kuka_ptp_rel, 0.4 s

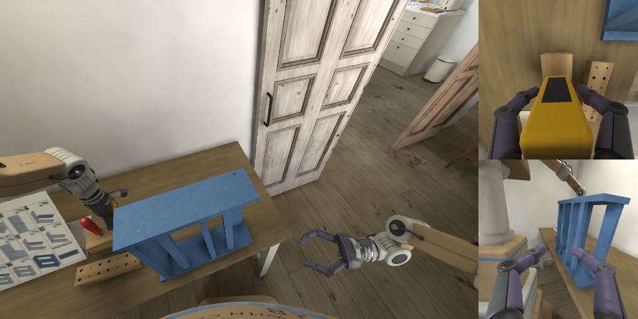R joints 26 42 -65 54 -65 70 68, 250 -193 249, -1 100 1, 100 1 3, 39, tips 0 -27 146, 0 28 146. L joints 73 35 -122 51 -48 13 138, 419 432 140, -1 -1 -100, -92 -40 2, 61, tips 0 39 145, 0 -38 146. Torso joints 745. Base. Camera 94 -3 813, 66 -2 -75, -4 -100 0

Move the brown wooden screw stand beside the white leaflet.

R: PTP_REL {A1 -0.05, A2 0.02, A3 0.05, A4 0.05, A5 -0.01, A6 -0.03, A7 -0.02}
R: GRIP(38.5)
L: PTP_REL {A1 4.30, A2 3.54, A3 1.44, A4 6.93, A5 -3.76, A6 -2.47, A7 0.72}
L: GRIP(82.4)
L: SET_thumb({thumb_x 0.0, thumb_y 10.4, thumb_z 0.1})
L: SET_index({index_x 0.0, index_y -11.4, index_z 0.0})
